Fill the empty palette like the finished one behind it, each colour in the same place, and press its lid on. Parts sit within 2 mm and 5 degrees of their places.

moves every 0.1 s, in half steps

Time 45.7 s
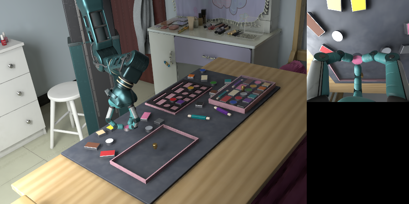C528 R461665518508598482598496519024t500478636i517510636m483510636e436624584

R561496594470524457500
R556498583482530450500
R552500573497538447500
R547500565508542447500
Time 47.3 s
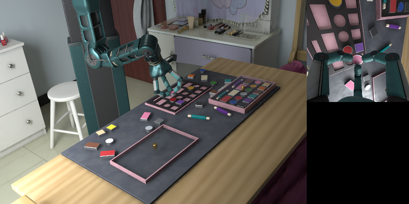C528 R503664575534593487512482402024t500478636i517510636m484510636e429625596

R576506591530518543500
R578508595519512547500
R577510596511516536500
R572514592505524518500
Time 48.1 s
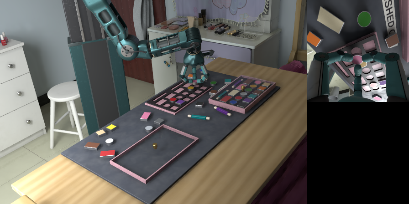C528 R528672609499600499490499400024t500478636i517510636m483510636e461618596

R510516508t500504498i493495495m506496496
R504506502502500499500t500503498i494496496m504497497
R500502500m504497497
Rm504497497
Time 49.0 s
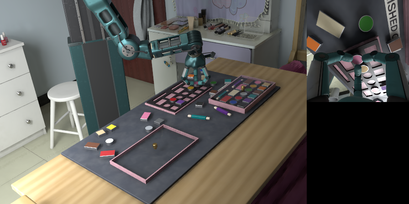C528 R529674610500600500490500400024t500478636i517510636m483510636e461618596

hold
hold
R500504500
R500506500
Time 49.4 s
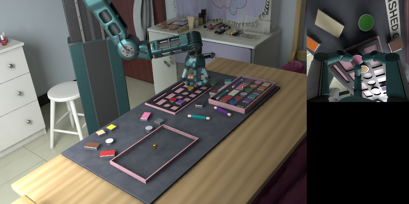C528 R528675610500600500490500400024t500478636i517510636m483510636e461618596

R500504500
hold
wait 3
Rt500502499i497498498m502498498
Rt500499500i499500500m501500500
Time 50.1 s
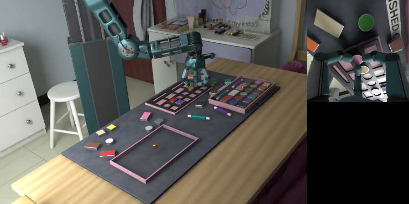C528 R528675610500600500490500400024t500478636i517510636m483510636e461618596

Ri501501500m499501500
Rt500498500i502501500m498501500
Rt500497500i504502500m495503500
Rt500499500
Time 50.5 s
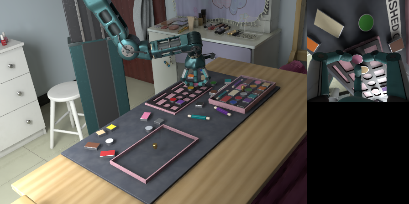C528 R528675610500600500490500400030t500475636i519511636m480511636e461618596

hold
hold
R500496500
R500488500
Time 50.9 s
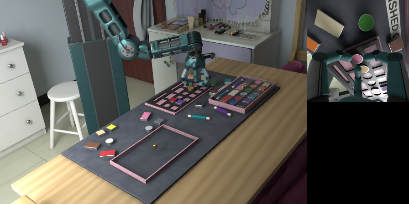C528 R528674610500600500490500400032t500475636i521512637m479512636e461618596

R503478498500504500500t500495500i505503500m496502500
R507474493501510502500t500494500i506503500m495503500
R511474488502522503500
R518478484504538507500
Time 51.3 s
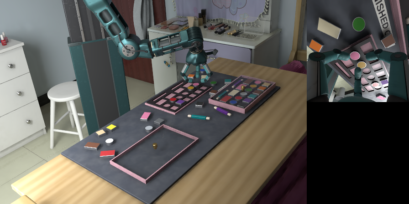C528 R530669608498600501478501403044t500470636i526515637m474515636e462618595

R522484479505552508500
R524488475504560509500
R526492474502564511500
R526496474502564511500
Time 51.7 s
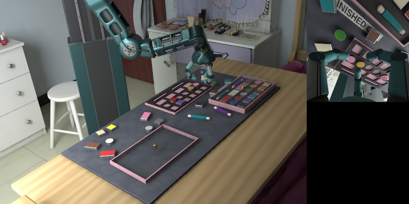C528 R535667603493600506441500419045t500469636i526515637m474515636e464617593

R525500476502562513500
R524504475500558514500
R522508476498552511500
R520512480498544508500
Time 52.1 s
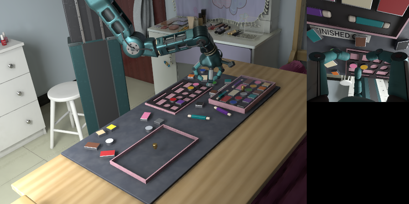C528 R541668597486598512411492456045t500469636i526515637m474515636e467615592

R518516484499532506500
R511520488499516503500
R506518494
R502508499500500500500
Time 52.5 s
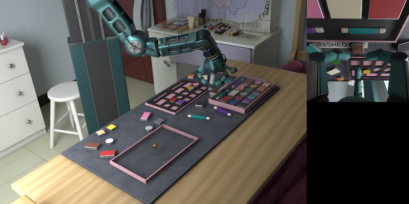C528 R543672595485598513406490466045t500469636i526515637m474515636e470613591

hold
hold
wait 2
R500514500
R500526500i497499500m502499500
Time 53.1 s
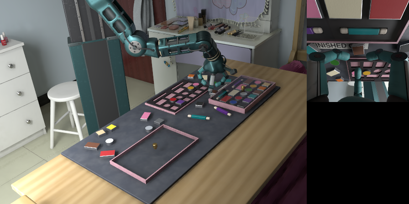C528 R543674595485598513407490466045t500469636i526515637m474515636e470613591

R500526500t500506500i496497500m504498500
R500518500t500509500i496497500m504498500
R500510500t500505500i496497500m504498500
Rt500503500i496497500m504498500
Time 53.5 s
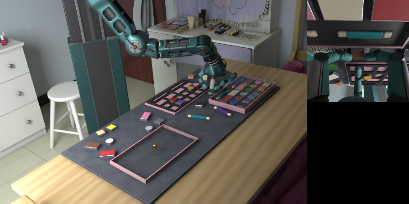C528 R543677595485598513407490466034t500476637i523513637m478513636e470613591

Rt500498500i499499499m501500500
Rt500501498i496498497m502499498
Rt500504497i493496495m505497496
Rt500506497i492495495m507496496
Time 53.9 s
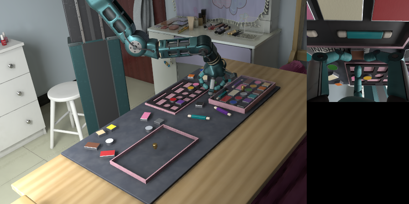C528 R543677595485598513407490466031t500474636i522513636m482510634e470613591

hold
Rt500508496i491494495m504498498
Rm502499499
Ri491494495m501499500
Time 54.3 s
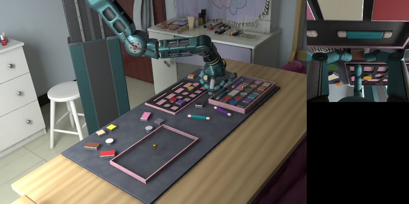C528 R543677595485598513406490466028t500475636i522513637m487508632e470613591

hold
hold
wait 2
R500494500
R500486500
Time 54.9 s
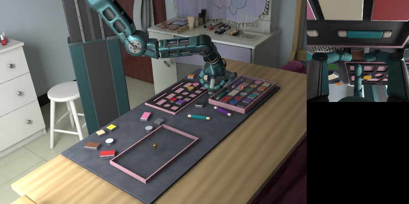C528 R543676595485598513406490466027t500475636i522513637m487507632e470613591

R500478500
R499474498
R500478500
R500486500
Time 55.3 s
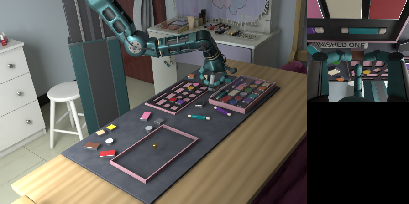C528 R543672595485598513406490466027t500475636i522513637m487507632e470614591

R500492500
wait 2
Rt500507496i491493494
R497498499i491493494
R484488498500502500500i491493495
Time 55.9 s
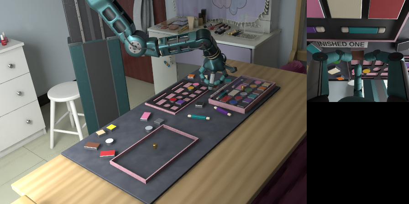C528 R543671595485598513407490466027t500475636i522513637m487507632e470614591

R468480495500504500500i491493495
R440482489500506500500i491493495
R418492484500510500500i491493494
R415506483502510499500i491493494
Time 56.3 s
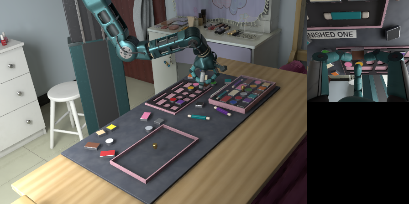C528 R533667594486598514405491470027t500475636i522513637m487507632e458619592

R429518486503508501500i491493494
R456526491501504502500i491493494
R479526497i491493494
R493518500i491493494
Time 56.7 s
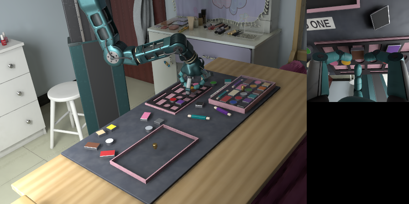C528 R520672591487598515404491474027t500475636i522513637m487507632e447623593

R499510498i491493494
Ri491493494
Ri491492494
Ri491492494
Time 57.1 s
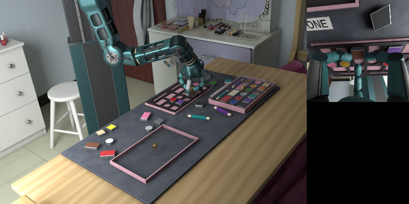C528 R520673591487598515404491474027t500475636i522513637m487507632e447623593

Ri491492494
Ri491492494
Ri491492494
Ri491492494
Ri491492494
Ri491492494
Ri491492494
R498502501i491492494
R498506501i491492494
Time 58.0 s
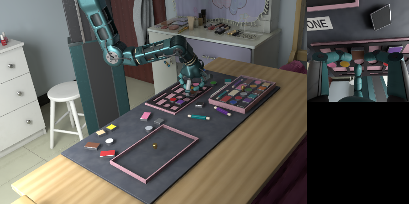C528 R520674591487598515404491474027t500475636i522513637m487507632e447623593

R498508501i491492494
Ri491492494
Ri491492494
Ri492492494
Ri492492494
Ri492492494
Ri492492494
Ri492492494
Ri492491494
Rt500505497i494493496
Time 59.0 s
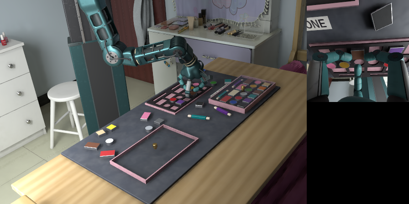C528 R520674591487598515404491474027t500475636i522513637m487507632e446623593

R500502500t500502499i498498499
Rt500499500i501500500
R500502500t500498500i501501500m499501500
Rt500497500i502501500m498501500
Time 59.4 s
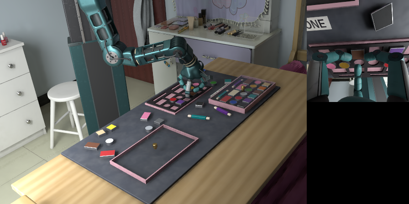C528 R520675591487598515404491474028t500474636i523513637m487508632e446623593

Rt500495500i505503500m491505502
Rt500497500i503502499m490506503
Rt500499500i501501499m492505503
R500498500m495503503
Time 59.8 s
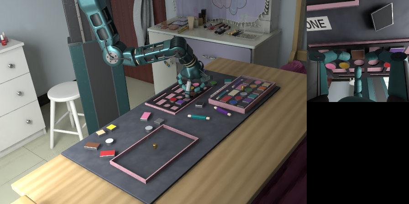C528 R520675591487598515404491474041t500470636i526515636m478513635e446623593

R500490500
R501482502t500496501i504502502m494503503
R509478506500498500500t500493507i508505510m490506510
R521476515499496498500t500486516i513507516m486508516
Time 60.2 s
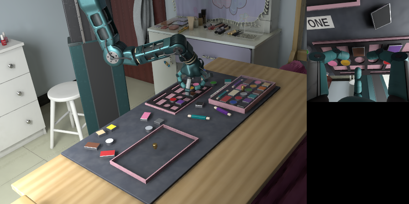C528 R520672592487598515404491474051t500467639i530517640m471517640e447623593

R543474529497492495500t500488513
R562474543496488493500t500493507
R578478554493484490500
R589484559492480488500
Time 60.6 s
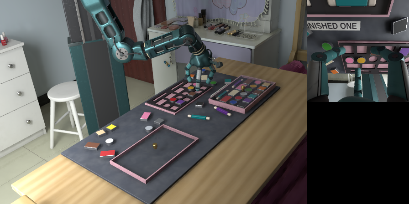C528 R533666600491599510406495465074t500455653i539523653m460523653e457620594

R591488563491480489500
R590492561491482489500
R586498559493482490500
R579504556495484492500
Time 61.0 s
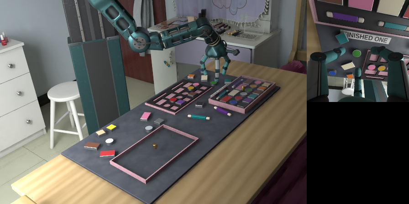C528 R553665614497600503412498452074t500455652i539523653m460523653e474611600

R565508546496488493500
R550512532497492495500
R528516518
R513514508
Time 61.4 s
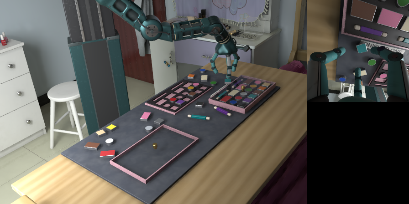C528 R565667621499600500416499446074t500455652i539523653m460523653e485602604

R504508502
hold
hold
hold
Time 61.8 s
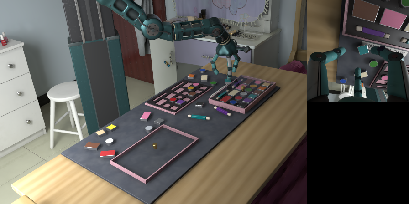C528 R565668622500600500416500447074t500455652i539523653m460523653e486602604

hold
R504500499500508500500
R507500500500518500500
R508502502499520498500
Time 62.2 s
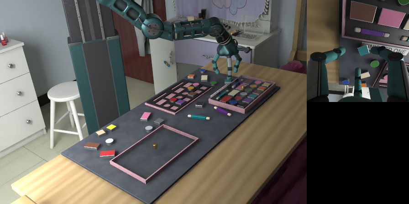C528 R566669622500600500412500452074t500455652i539523653m460523653e486601605

R508508502499518498500
R506516501500512500500
R503522501
R500522500
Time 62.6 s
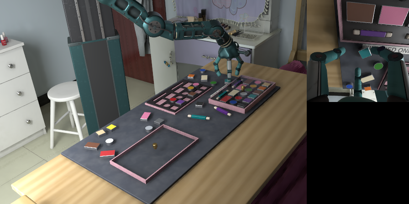C528 R567672622500600500408500460074t500455652i539523653m460523653e487600606

R499520498
R499516498
R501510502
R502504511
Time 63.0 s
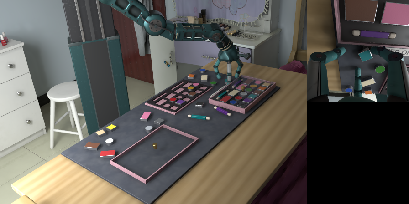C528 R567675622500600500408500460074t500455652i539523653m460523653e489598606

R503502519
R504502524
R504500521
R502494513
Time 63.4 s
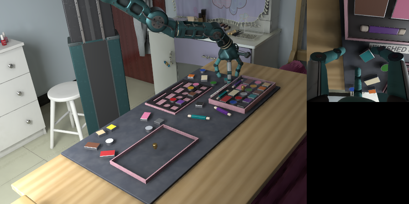C528 R568675627500600500408500460074t500455652i540523653m461523653e491596608

R501484502
R498472497
R498466497
R499476498
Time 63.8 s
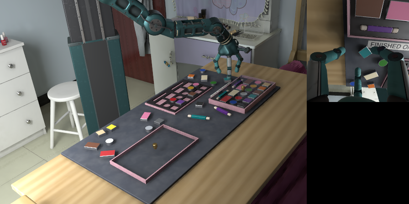C528 R568669626500600500408500460074t500455652i540523653m461523653e488599608

hold
hold
hold
hold
hold
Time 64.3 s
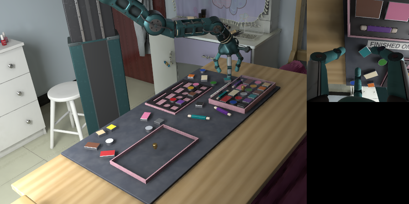C528 R568669626500600500408500460074t500455652i540523653m461523653e488599608

R498490497500502500500t500505494i495497493m505497493
R496482491500506500500t500509489i490494486m510494486
R494494480500510500500t500511485i490494485m510494485
R491510475500514500500t500507496i497498499m503498499
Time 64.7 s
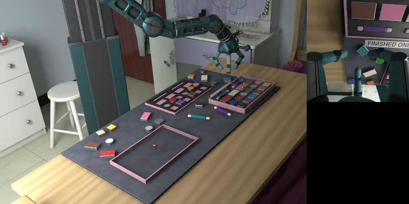C528 R567667624500600500407500464052t500465641i529517640m471517640e486601607

R494516480500510500500t500498503i500500499m500500499
R496516491500504500500t500499500i499500497m501500497
R499512498t500501496
Rt500503496i499499499m501499499
